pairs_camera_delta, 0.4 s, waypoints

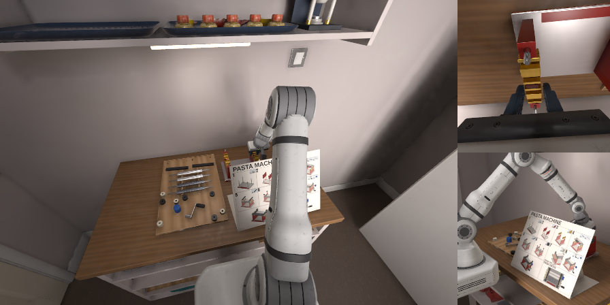R 148 4 964, -8 42 90, -98 14 -15, 33. Base. Camera 1608, 0 -74 -67

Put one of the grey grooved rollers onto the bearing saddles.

position x=-2 y=-36 z=-42 rotation rx=-0.4 ry=-0.6 rz=-0.9 | base forward=+0 left=+0 turn_left=+0.0
